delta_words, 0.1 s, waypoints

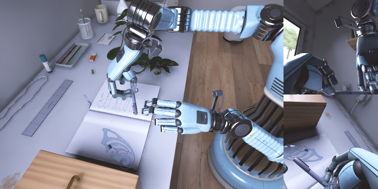R -55 433 426, 45 89 6, -88 46 -15, 5, tips 16 75 126, 25 96 127, 6 96 127, -10 64 58, -22 63 51. L 15 425 336, -81 47 36, 58 72 37, 26, tips 16 -67 126, 26 -110 127, 7 -111 127, -9 -63 72, -20 -61 63. Camera 1317, -3 73 69, 100 4 0

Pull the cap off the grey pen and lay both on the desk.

R left 2 up 2 away 1 cw 2 close 5t501514494i499492497m500493497r499500501l501500500 L left 6 up 4 away 6 tipnear 9 ccw 3 close 1t500500500i500500500m500500500r500500500l501499500
